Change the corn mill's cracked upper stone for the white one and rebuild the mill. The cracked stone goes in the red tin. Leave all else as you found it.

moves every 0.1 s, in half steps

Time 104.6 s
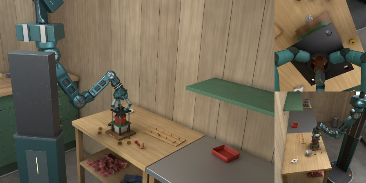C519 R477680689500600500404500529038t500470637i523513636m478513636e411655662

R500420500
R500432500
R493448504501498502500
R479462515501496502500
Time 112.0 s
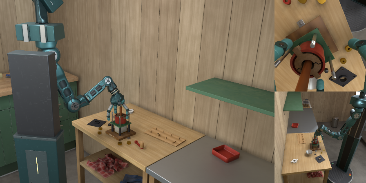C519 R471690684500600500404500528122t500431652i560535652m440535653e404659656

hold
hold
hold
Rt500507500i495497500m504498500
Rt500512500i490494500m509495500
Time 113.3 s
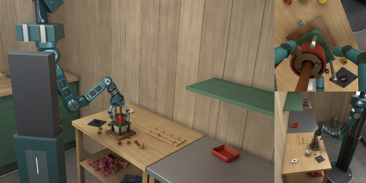C519 R471690684501600500404501528084t500439653i529517650m450529653e403659656

Rt500517499i499499500m521488497
Rt500513499i506504502m516490498
Rt500510500i510506503m513492499
Rt500508500i510506502m511494499
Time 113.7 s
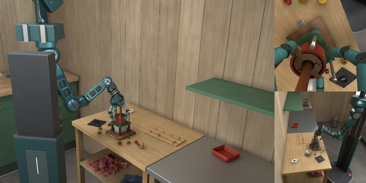C519 R471690684501600500404501528084t500439652i529516650m450529653e403659656

Rt500507500i508505501m509495499
Ri510506501
Ri510506501m510494500
Ri510506500
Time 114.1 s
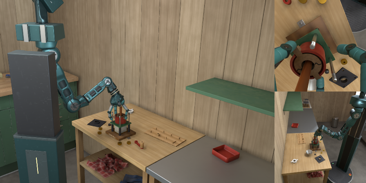C519 R471690684501600500404501528095t500439652i542524652m449529652e403659656

Ri510506500
Ri510506500
Ri510506499
Ri510506499
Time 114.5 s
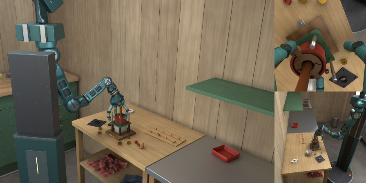C519 R471690684501600500404501528103t500439652i552530652m449529652e403659656

Ri510506498
Ri510506498
hold
hold
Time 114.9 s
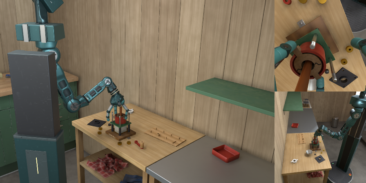C519 R471690684501600500404501528113t500439652i565537650m449529652e403659656

hold
hold
R500492500
R500486500
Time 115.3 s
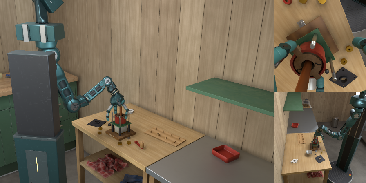C519 R471690684501600500404501528114t500439652i566538650m449529652e404659656

R500482500
R499480498
R500470500
R500456500
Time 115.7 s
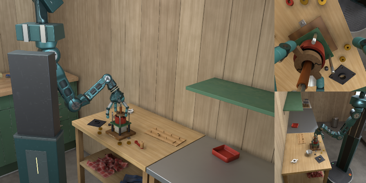C519 R471685684501600500404501528114t500439652i566538650m449529652e405659657

R500438500
R500426500
R500422500
R500426500
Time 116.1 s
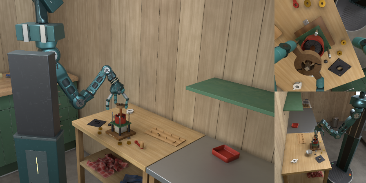C519 R471669684501600500404501528114t500439652i566538650m449529652e411655661

R500438500
R500452500
R500474500
hold
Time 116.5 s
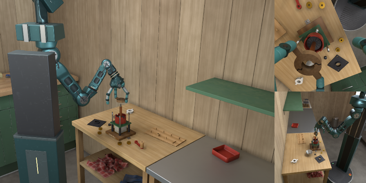C519 R471661684501600500404501528114t500439652i566538650m449529652e416652665

hold
R500500516500498500500
R503500531500494500500
R505498546500490500500
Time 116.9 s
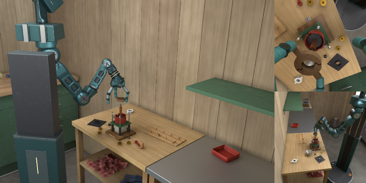C519 R472661688501600499403501526114t500439652i566538650m449529652e417651666

R505498551500486500500
R504500547500488500500
R502500536502492499500
R501500520
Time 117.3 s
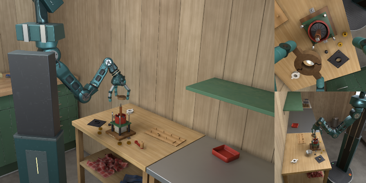C519 R473661697501600500402501519114t500439652i566538650m449529652e417649670

hold
hold
hold
B500500503
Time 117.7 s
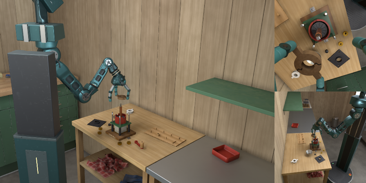C519 R473661697501600500402501519114t500439652i566538650m449529652e417649671

B500500510
B500500521
B500500532
B500500543
